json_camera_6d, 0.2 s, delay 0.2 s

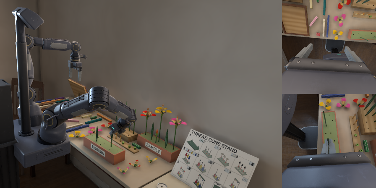R -183 244 1643, -54 53 66, 69 -17 70, 2. L -477 -118 1894, -8 95 30, 69 27 -67, 110. Base. Camera 925, 8 -95 -30
{"right": {"position": [-0.183, 0.244, 1.643], "rotation": [-0.485, -0.832, 0.271, 0.691, -0.174, 0.702], "gripper": 0.002}, "left": {"position": [-0.477, -0.118, 1.894], "rotation": [0.720, -0.153, 0.677, 0.689, 0.272, -0.672], "gripper": 0.110}, "base": [0.000, 0.000, 0.000]}

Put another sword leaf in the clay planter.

{"right": {"position": [-0.184, 0.247, 1.640], "rotation": [-0.490, -0.830, 0.265, 0.681, -0.174, 0.712], "gripper": 0.000}, "left": {"position": [-0.477, -0.117, 1.894], "rotation": [0.720, -0.154, 0.677, 0.689, 0.272, -0.672], "gripper": 0.110}, "base": [0.000, 0.000, 0.000]}
